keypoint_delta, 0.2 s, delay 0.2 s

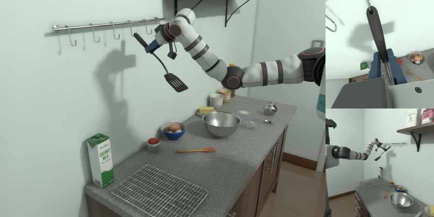R -61 164 1053, -66 55 51, 63 3 78, 20. Camera 721, -1 38 93, 100 3 0

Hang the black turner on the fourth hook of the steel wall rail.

R486538490500453538477456505
